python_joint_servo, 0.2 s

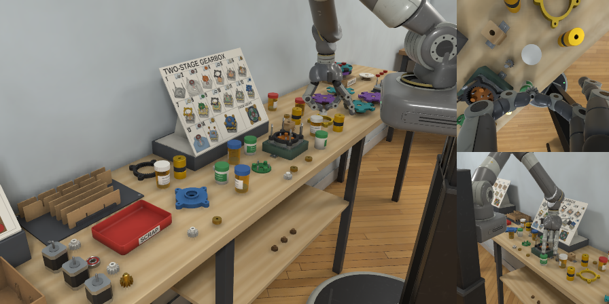R joints -17 50 -64 133 52 52 50, 340 -246 135, -7 -3 -100, -93 -37 8, 6, tips 0 -17 158, 30 96 176, 0 13 160, -30 95 176. Torso joints 892. Base. Camera 221 1211 647, 28 -85 -44, -95 -32 1
arm.servo_j([-0.305, 0.878, -1.110, 2.321, 0.908, 0.906, 0.874])
arm.gripper.move(0.006)
arm.move_thumb(0.000, -0.017, 0.158)
arm.move_index(0.030, 0.096, 0.176)
arm.move_middle(0.000, 0.013, 0.160)
arm.move_ring(-0.030, 0.095, 0.176)
torso.move(0.892)
base.move(0.000, 0.000, 0.000)

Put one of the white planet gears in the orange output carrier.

arm.servo_j([-0.418, 0.917, -1.118, 2.266, 0.882, 0.970, 1.055])
arm.gripper.move(0.000)
arm.move_thumb(0.000, -0.012, 0.155)
arm.move_index(0.030, 0.095, 0.176)
arm.move_middle(0.000, 0.006, 0.157)
arm.move_ring(-0.030, 0.094, 0.176)
